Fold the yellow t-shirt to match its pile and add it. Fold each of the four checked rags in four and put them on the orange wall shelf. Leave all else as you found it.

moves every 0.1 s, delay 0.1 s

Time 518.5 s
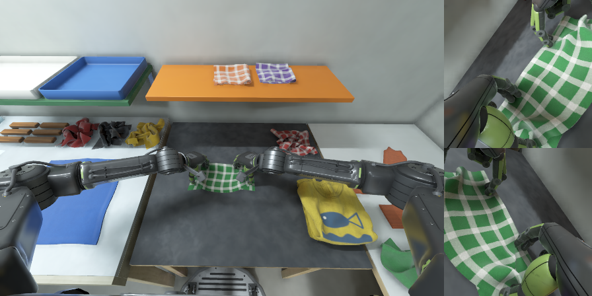C549 R522647340500600501450499587085t515494624i524594626m507594625r490540566l479539559e603578288 L478646341500600501451501413085t515503625i524403625m506403625r490460566l479461559e398580288

R502499496t500498500 L498499496
Rt500506501 L498499496
R501499497t500507502m500499500 L499499497
R501499496t500510502i500498500m500497500r500500499l500500499 L499499497
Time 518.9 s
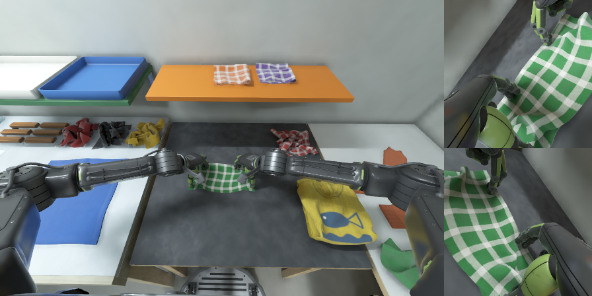C549 R523647339500600501450499587085t515495624i524595626m507595625r490540566l479539559e604578287 L477646340500600501451501413088t515505624i524402626m506401625r490460566l479461559e397580287

R502499496t500512502i500495501m500494500r500500497l500500497 L499499496
R502499496l501500497 L498499496
R502500497t500505500i500498500m500498500r500500497 L498499496
R501500497t500500499r500500497l501501498 L498499497
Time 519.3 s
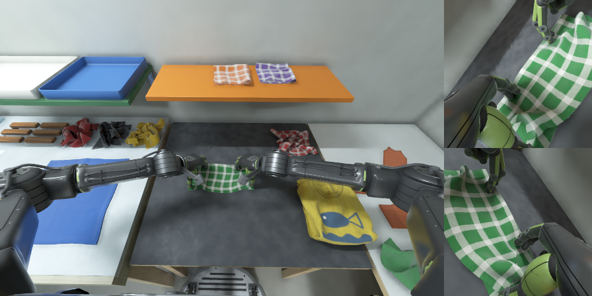C549 R523646338500600501450499586071t515504626i524591626m506589625r490540563l479539557e605578286 L477646339500600501451501413088t515505624i524402626m506401625r490460566l479461559e396580286

L499499497
Ri500500499m500499500r500501498l500501499 L499499497
R501499499i500499500r500501500
Rr500500501l500500501
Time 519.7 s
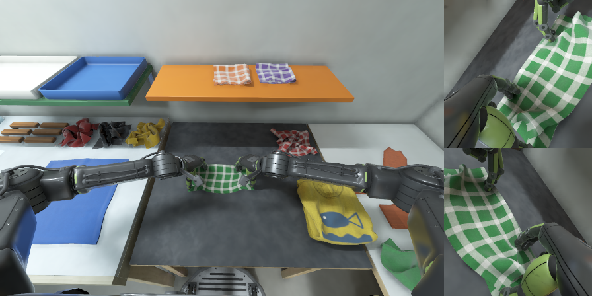C549 R524647338500600501450499587071t515504625i524590625m506589625r490541560l479540555e605578286 L476646338500600501451501413088t515505624i524402626m506401625r490460566l479461559e396580286

Ri500499500m500499500r500500502l500499502
Rr500500502
Rr500500502l500500502 Lt500492500i500505500m500506500
L500496499t500486500i500511500m500512500
Rr500500501l500500501 L500492499500499500500i500511499m500512500e500494503
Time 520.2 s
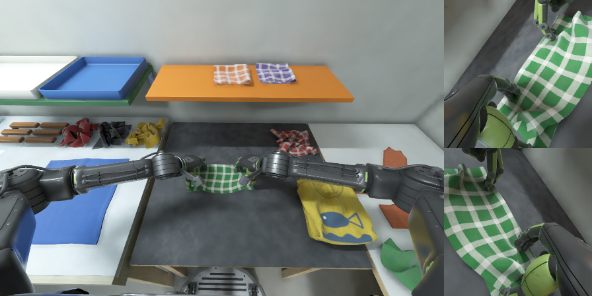C549 R524647338500600501450499587070t515504625i524589625m506588625r491541563l479540557e605578286 L476646338500600501451501413081t515501624i524405626m506404625r490460566l479461559e396580286

L502490499500498500500t500494500i500508499m500505500
Rr500500501 L504491500500496499500t500497500i500504500m500504500
L506494503501496499500t501492500i499503501m500504500r500500499
Rl500500501 L506498504t500499500i500501500m500502500r500501500
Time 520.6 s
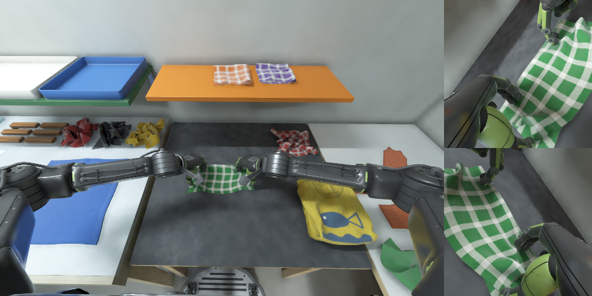C549 R524647338500600501450499587070t515504625i524589625m506588625r491541564l479539558e605578286 L478643338501600501456502410059t515490624i524416625m506415625r490460566l479461559e397579287

L505502503500499501500
L503504501
L501505500
L500505499r500499500
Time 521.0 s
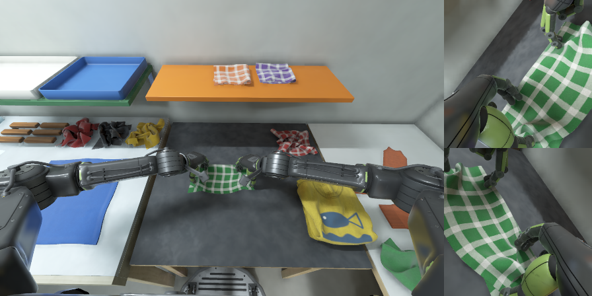C549 R524647338500600501450499587070t515504625i524589625m506588625r491541565l478539559e605578286 L479644339500600501456501410059t515490624i524416625m506415625r490460566l479461559e398580288

L500505499
L500504499
hold
hold
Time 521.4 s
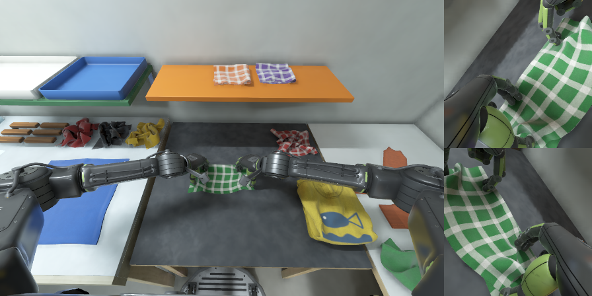C549 R524647338500600501450499587070t515504625i524589625m506588625r491541565l478539559e605578286 L479646339500600501456501410060t515491624i524416625m506415625r490460566l479461559e399581288

R500499498 L499499498t500506500i500494500m500495500
R501499497t500496500i500504500m500504500r500500501 L498499497t500520499i500483500m500483500
R502499496t500489500i500511501m500511501 L498500496t501522498i500486501m500483500
Rt500486499i500512500m500516500l500500501 L499500496t501519496m500487500
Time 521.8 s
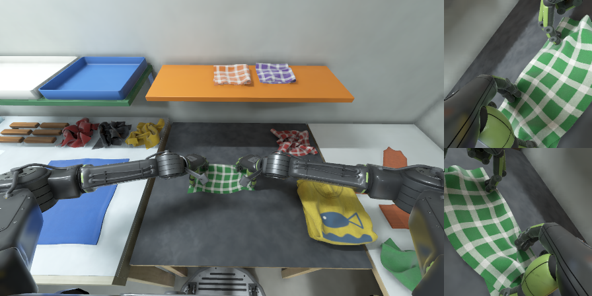C549 R524647337500600501450499587079t515499625i524595626m506593626r491541565l478539559e606578285 L478646339500600501456501410090t515507624i524401626m506402625r490460566l479461559e398581287

R501500497t500488498 L499499496i500496500m500493500
R501500497t501492498i500505499 L499499496t500500501
Rt500498500 L498499496t500494503
Rm500501500 L498499497t500493503m500501500
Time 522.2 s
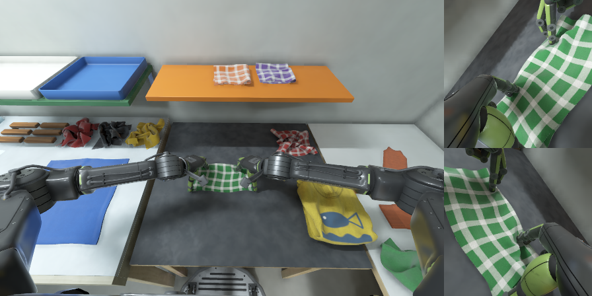C549 R525647336500600501450499587096t515487623i524604625m507605625r491541566l478539560e606579285 L478646337500600501456501410096t515512623i524397625m506395625r490460566l479461559e397581286

L498499497m500502500
L499499496
L499499496
L499499496m500501500
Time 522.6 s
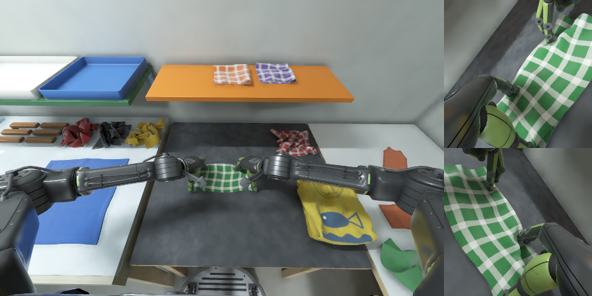C549 R525647336500600501450499587096t515488623i524605624m507605625r491541566l478539560e606579285 L477646336500600501456501410096t516509624i524397625m506397625r490460566l479461559e397581286

hold
hold
hold
R500493499t500515501i500485501m500488500 L500493499t499488500i500510500m500512500
R500487499 L500487499500501500500
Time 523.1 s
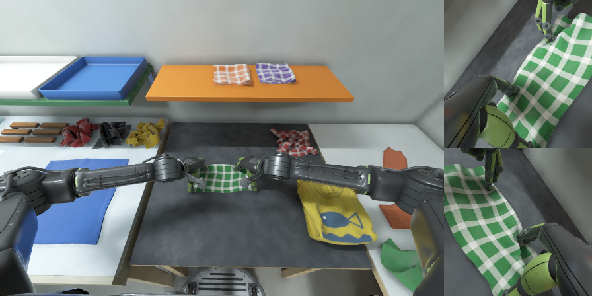C549 R525646336500600501450499587096t515491623i524601625m507602625r491541566l478539560e606578285 L477645336500600501456501410090t515506625i524400626m506400625r490460566l479461559e396581285

R501484499502500501500i500487500m500488500 L501485500500504499500t500490500i500510499m500512500
R502484499503500502500t500506501i500489500m500488500 L502487500500508499500t500490500i500509500m500512500
R505486499503500502500t500503499i500488500m500488500 L505489500501511500500t500489500i500512500m500512500
R506488500503500502500t500501498i500488500m500488500e509493495 L507491500501512500500t500495500i500502500m500501500
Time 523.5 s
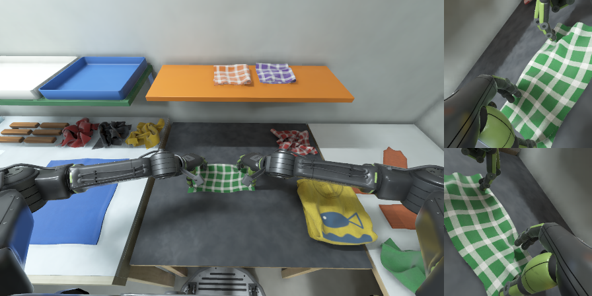C549 R525640336498600504450495586066t515505626i524585625m506587625r491541566l478539560e609576283 L478641336501600501449502414064t515493625i524413626m506415625r490460566l479461559e395577286

R508490500504499502500t500507499i500495500m500489500e509493494 L509492500500513499500t501489499i499504500m500503499r500500497l500499498
R509490500504499502500t500509500i500496500m500495500 L511493501500513499500t500501500i500501500m500501500r500501500l500500501
R511491501504500502500t500511500m500496500 L512494501501513500500t500495499i500506499m500506499r500500499l500500499e506489510
R512491501504500502500t500501500 L512495500501513500500t499501500i500503500m500502500r500500501l500500501
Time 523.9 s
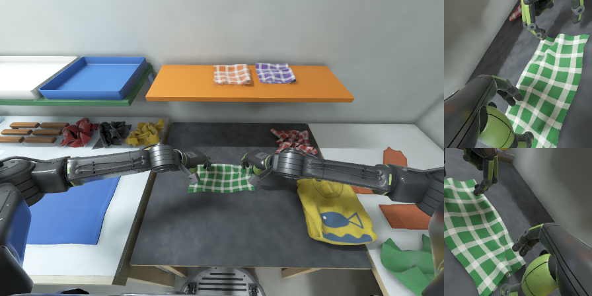C549 R529636337495599510450488586047t515514625i524575625m506576625r491541566l478539560e613574280 L483638337502600502432503427051t515486624i524419625m506420625r490460565l478461559e396573289

R512492502504499502500t501506499i499495499m500494499r500500499l501500499 L512496501500513499500t500494500m500502500
R512491502504499502500t500501500i500499500m500499500r500500501l501500500 L512498501500513499500t500502500m500499500r500500501
R511490502504500502500t501510499i500496500m500497499r500500499l500500499 L511499500500512500500t500502500
R512489503503501503500t500502500i500502500m500502500r500500501l500500501 L510499500500512500500
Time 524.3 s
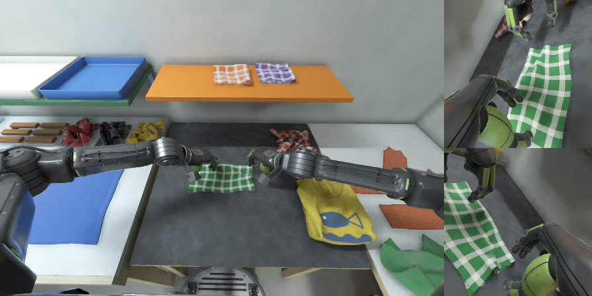C549 R534633339492598515449483584040t515517624i523573625m506572625r491541566l479539559e618572275 L487637337503600502420503440048t515484624i524420626m506421625r490460566l478461559e399570293

R513488504503501503500 L510499500500513500500
R514487506504501502500 L510500500500513500500m500500501
R514487507504501502500 L512500500500513500500
R514488507504501502500 L511501500500513501500
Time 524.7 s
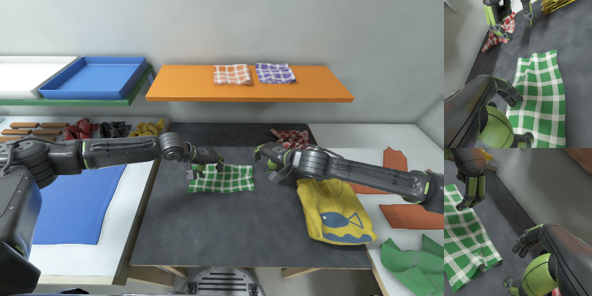C549 R540627342488597521452476584039t515520624i523574625m506574625r491541566l479539560e621569271 L492637338502600501409503458050t515486624i524421626m506420626r490460566l478461559e404568297

R514490507504501502500 L511501500500513501500
R514492507504501502500 L510501500499513500500
R513495507504502502500 L509501499499513500500
R512497507504502502500 L508503499500513500500
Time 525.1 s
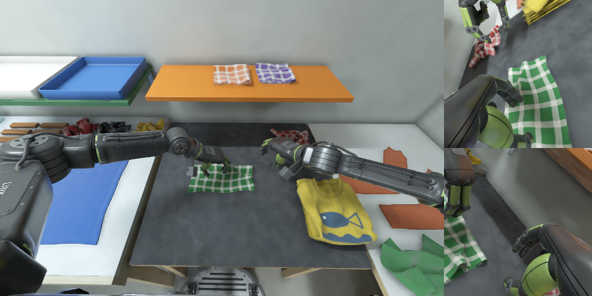C549 R545624345486595526454470583039t515520624i523574625m506574625r491541566l479539560e624568267 L496638338502600500403502474050t515486624i524421626m506420626r490460566l478461559e409569300

R512499507504502502500 L508504500500513500500
R511499507504502502500 L507506500500512501500
R508499506503502501500 L505505499500510500500e512504505
R505499504503501501500 L503503500500507500500e509503503
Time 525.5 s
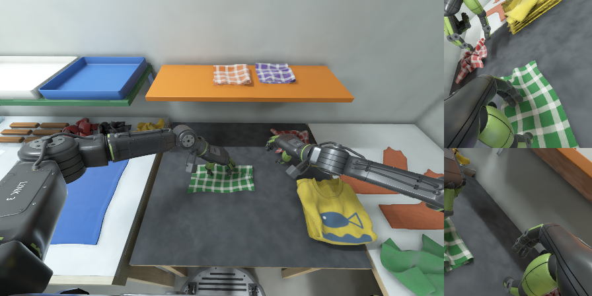C549 R550624349484593532457464583039t515520624i523574625m506574625r491541566l479539560e625569264 L500641338501600500400501494050t515486624i524421626m506420626r490460566l478461559e414572301

R502499502 L501501500501504500500
hold
L499500499500500500500
hold
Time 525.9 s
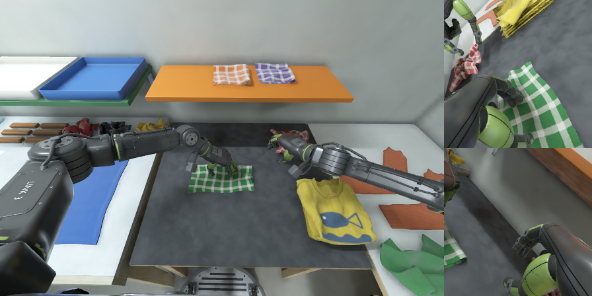C549 R551624350483593534458462582039t515520624i523574625m506574625r491541566l479539560e625569263 L501642338501600500400501497050t515486624i524421626m506420626r490460566l478461559e415573302

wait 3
L498499498
R498498499
L498499499
hold
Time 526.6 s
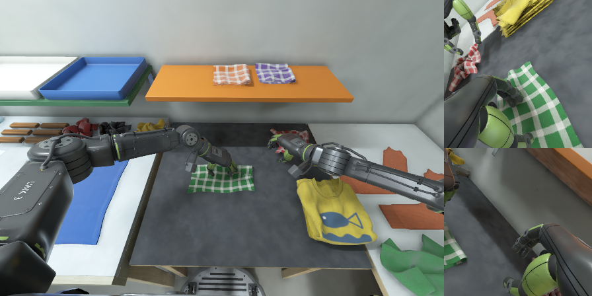C549 R551624350483593534458462582039t515520624i523574625m506574625r491541566l479539560e625569264 L500642338501600500400501497050t515486624i524421626m506420626r490460566l478461559e415573302

hold
hold
L500502499
L501505499500501500500
L501507499500502500500
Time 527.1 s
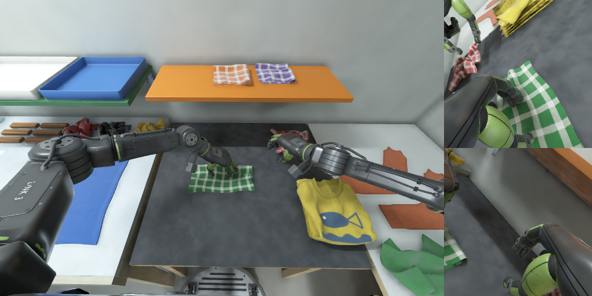C549 R551624350483593534458462582039t515520624i523574625m506574625r491541566l479539560e625569264 L501643338501600500400501498050t515486624i524421626m506420626r490460566l478461559e416574302

L501507500
L501507500500501500500
L501506499500502500500
hold
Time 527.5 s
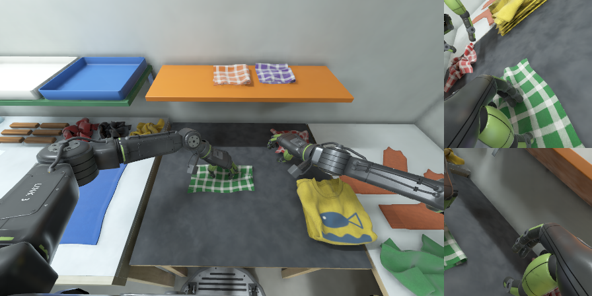C549 R551624350483593534458462582039t515520624i523574625m506574625r491541566l479539560e625569264 L501646339501600500400501501050t515486624i524421626m506421625r490460566l478461559e418576302

hold
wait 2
Lt500495500i500505500m500505500
L499501499
Lt500495500i500506500m500505500
